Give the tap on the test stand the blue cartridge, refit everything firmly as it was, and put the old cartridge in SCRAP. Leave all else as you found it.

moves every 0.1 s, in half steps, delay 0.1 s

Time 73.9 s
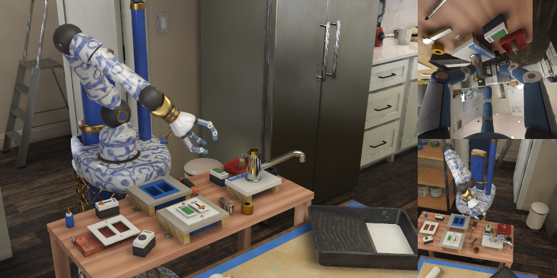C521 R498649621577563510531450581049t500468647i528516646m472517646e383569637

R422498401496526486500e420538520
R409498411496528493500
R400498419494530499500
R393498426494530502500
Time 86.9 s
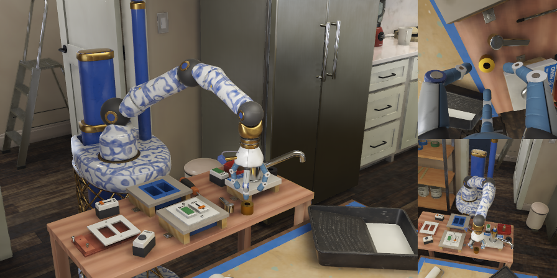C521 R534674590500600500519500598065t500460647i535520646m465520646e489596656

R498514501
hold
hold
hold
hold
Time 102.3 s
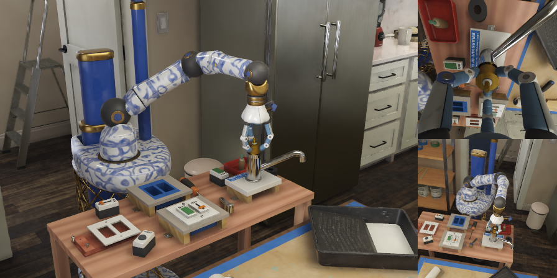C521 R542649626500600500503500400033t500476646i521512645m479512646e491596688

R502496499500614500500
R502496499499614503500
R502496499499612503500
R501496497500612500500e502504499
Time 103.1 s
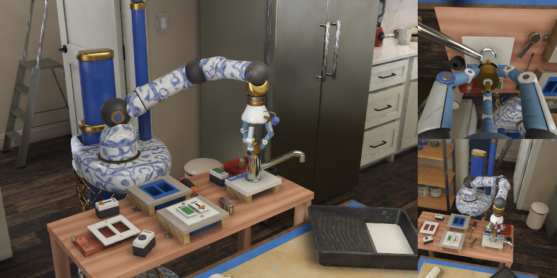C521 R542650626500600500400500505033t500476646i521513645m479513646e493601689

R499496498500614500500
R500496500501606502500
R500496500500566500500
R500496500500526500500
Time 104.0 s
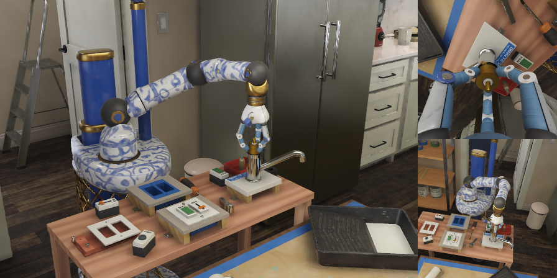C521 R542650626500600500435500576033t500476646i522513646m479513646e494603690

R500496500500492500500t500499500i501500500m499500500
R500496500500484500500t500499500i501500500m499501500
R500498500500448500500t500499499i501500499m499501499
R500500500502410499500t500495499i504502499m496503499
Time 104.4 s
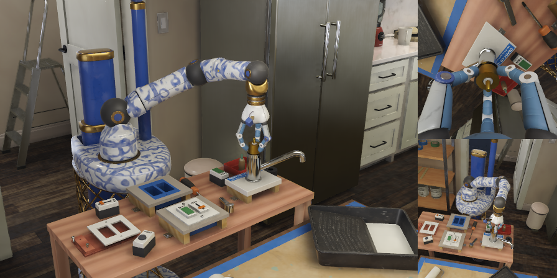C521 R542649626500600500428500569039t500473646i524515647m476514647e493602689

R499498498502390499500t500494500i505502499m496502499
R499500498501386497500t500496501i505502500
R500500500499386498500i502500501m498500500
R498500501499386498500i500500501
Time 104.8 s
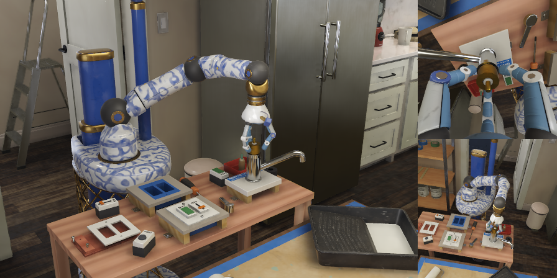C521 R542649626500600500400500497049t500468646i529517646m473516646e491597688

R498498501502386499500
R500498500502386499500
R500498500501386497500
R500500500499386498500
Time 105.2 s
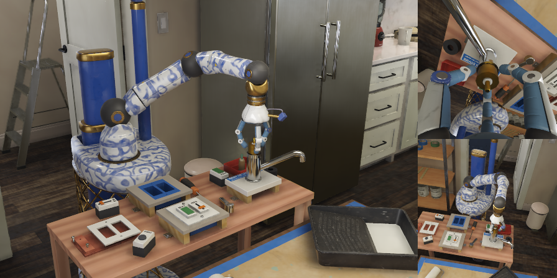C521 R542649626500600500435500424049t500468647i528516647m472516646e489592687

R498500501500386500500
R500500500502386499500
R500500500502386499500
R498500501502388499500
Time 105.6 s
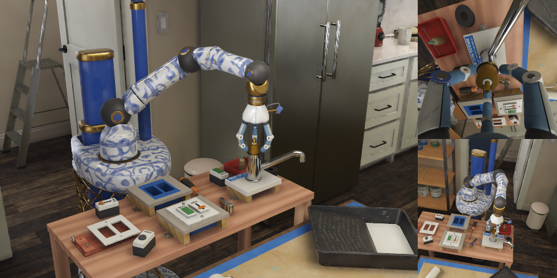C521 R542649626500600500512500401049t500468647i528516647m472516646e486588684

R500498500502386499500
R500498500501386497500
R500500500501386497500
R498500501500386500500
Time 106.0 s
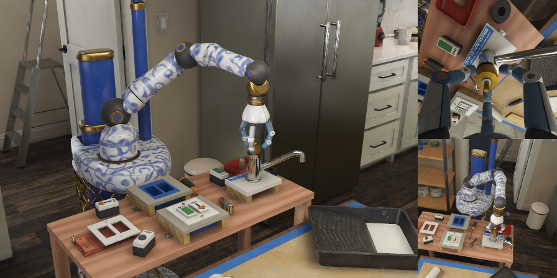C521 R542649626500600500582500442049t500468647i528516647m472516646e483583682

R500500500500386500500
R500498500502386499500
R500498500502388499500
R500498500502388499500
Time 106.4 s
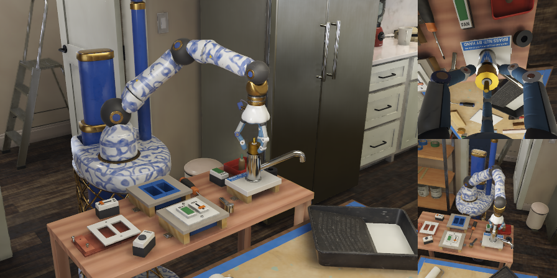C521 R542649626500600500595500531049t500468647i528516647m472516646e480580678

R498500501502386499500e494492494
R498500501501386497500e498498501
R500500500501386497500e499500503
R500500500502386499500e501502502
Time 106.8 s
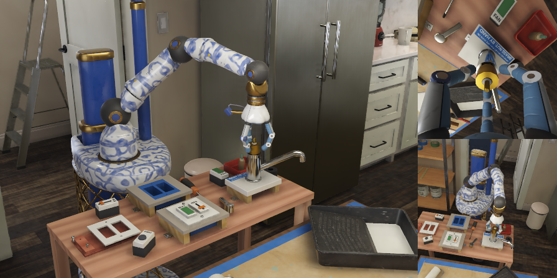C521 R542649626500600500550500587049t500468647i528516647m472516646e479579677

R499500498500386500500
R500500500499394498500
R500498500501432497500
hold
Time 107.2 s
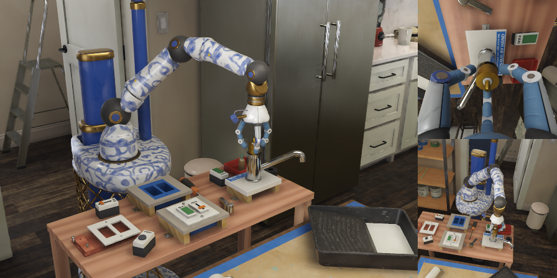C521 R542649626500600500475500597049t500468647i528516647m472516646e478578676

R500500500500496500500
hold
Rt500503500i497498500m502499500
R500500500500506500500t500508500i493496500m507496500
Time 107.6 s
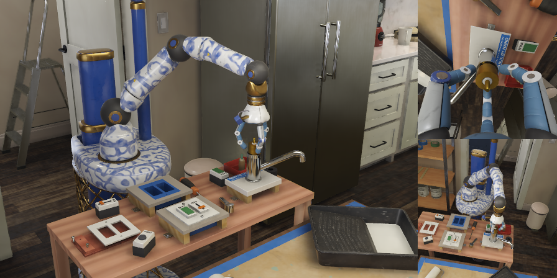C521 R542649626500600500470500595048t500468647i528516647m472516646e478577676

R500500500500516500500t500512500i489494500m510494500
R500500500500552500500t500508500i493496500m507496500
R500500500499590503500t500508496i489494495m509495496
R498500501499610503500t500520488i474485483m524486484
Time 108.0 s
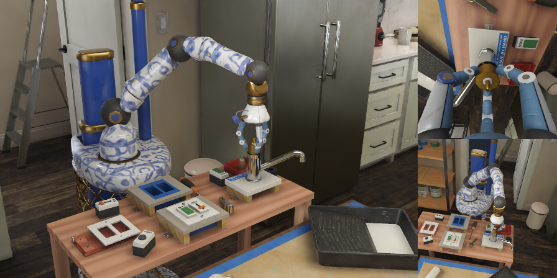C521 R542649625501600500496500600036t500474648i523514648m478513647e480579678

R500500500498614501500t500531481i463478471m536479472
R498498501498614501500i464479471
R500498500498614501500i464479472
R500498500498614501500t500530482
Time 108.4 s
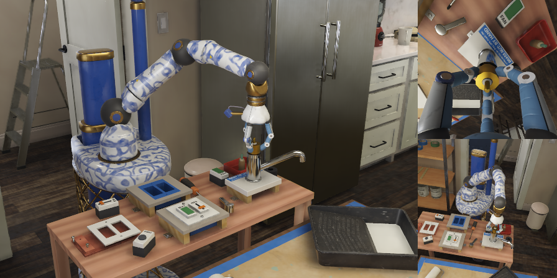C521 R542650626500600500571500571033t500475646i521512646m479512645e483583682

R500496500500614500500
R500496500500614500500
R500496500499614503500
R500496500499614503500
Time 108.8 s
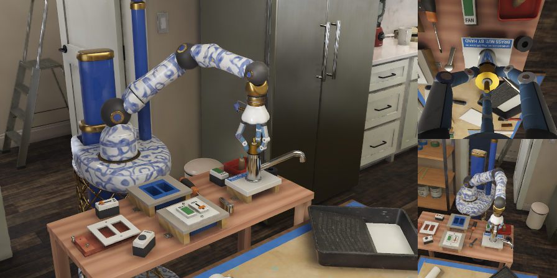C521 R542650626500600500600500495033t500475646i521512646m479512645e486588685

R500496500498614501500
R500496500498614501500
R500496500500614500500
R500496500500614500500
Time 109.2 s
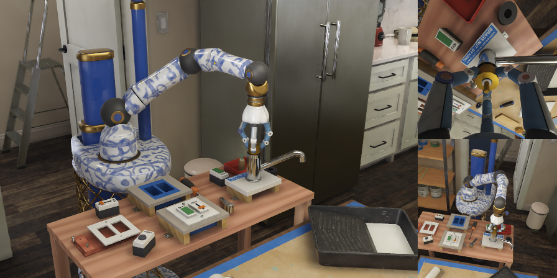C521 R542650626500600500555500416033t500475646i521512646m479511645e489593687

R500496500499612503500
R500496500501614502500
R500496500500614500500t500530483i466478473
R500496500498614501500
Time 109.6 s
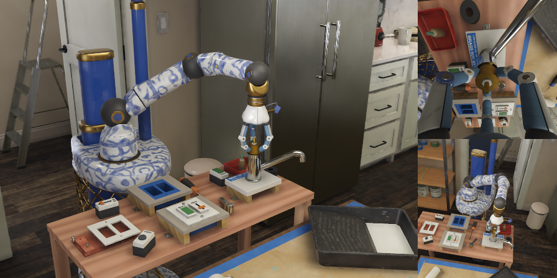C521 R542650626500600500485500401033t500475646i521513645m478511645e491597689

R502496499499614503500
R502496499501614502500
R502496499500614500500e502502499
R502496499500614500500
